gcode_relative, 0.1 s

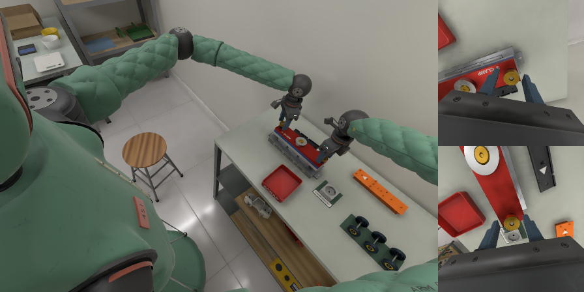R 838 -141 119, 0 0 -100, 99 -16 0, 50. L 838 91 120, 0 0 -100, 53 85 0, 50. Base. Camera 205 -231 788, 37 46 -81, 81 -58 3

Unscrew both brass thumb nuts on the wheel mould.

T1 G91 G1 X0.7 Y0.0 Z-0.4 A0.0 B0.0 C0.7 S17.7
T2 G91 G1 X0.8 Y0.0 Z-0.5 A0.0 B0.1 C0.7 S17.7
